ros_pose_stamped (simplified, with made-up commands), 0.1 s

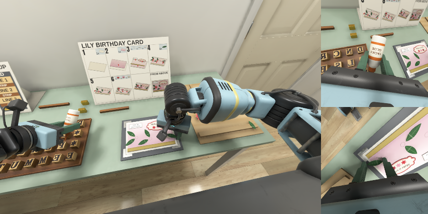R 424 -102 30, 0 -1 -100, 44 90 -1, 45. L 488 261 109, 67 -32 -66, -43 -90 0, 33. Base. Head -10 49. Camera 199 -14 478, 64 -12 -76, -18 -98 0
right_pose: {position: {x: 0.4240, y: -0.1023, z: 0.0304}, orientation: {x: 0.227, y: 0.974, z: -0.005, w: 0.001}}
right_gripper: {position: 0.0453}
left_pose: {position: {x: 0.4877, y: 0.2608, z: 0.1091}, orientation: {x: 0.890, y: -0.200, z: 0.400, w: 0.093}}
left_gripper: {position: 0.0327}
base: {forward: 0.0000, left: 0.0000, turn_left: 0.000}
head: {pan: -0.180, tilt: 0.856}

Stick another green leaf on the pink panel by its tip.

right_pose: {position: {x: 0.4236, y: -0.1019, z: 0.0306}, orientation: {x: 0.228, y: 0.974, z: -0.003, w: 0.001}}
right_gripper: {position: 0.0428}
left_pose: {position: {x: 0.4877, y: 0.2607, z: 0.1095}, orientation: {x: 0.890, y: -0.200, z: 0.400, w: 0.093}}
left_gripper: {position: 0.0234}
base: {forward: 0.0001, left: -0.0001, turn_left: 0.000}
head: {pan: -0.178, tilt: 0.857}
